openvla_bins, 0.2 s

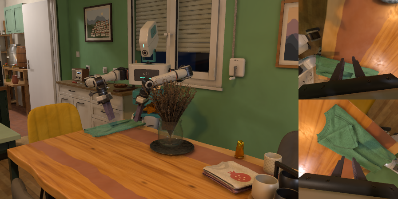R -257 124 1838, 32 94 12, 33 -23 91, 31. L -80 130 1813, -27 91 32, -33 22 -92, 31. Base. Camera 1342, 0 -98 -20

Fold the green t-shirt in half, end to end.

128 128 128 128 128 128 61 128 128 128 128 128 128 62 137 128 128
